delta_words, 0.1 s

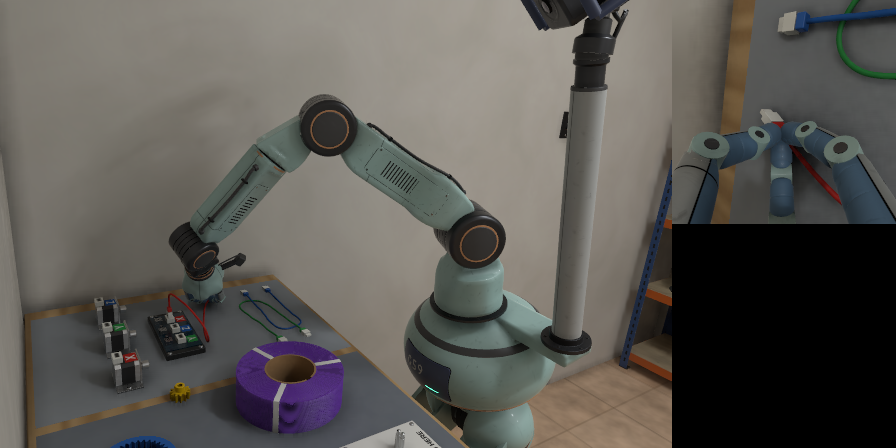R -269 532 1096, -6 75 66, 5 66 -75, 1, tips 0 -11 146, 7 1 147, -7 1 147. Base. Camera 552, 2 29 96, 100 -6 0

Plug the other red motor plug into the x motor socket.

R up 13 tipaway 0 close 1t500503498i490497494m510497495 B500500500
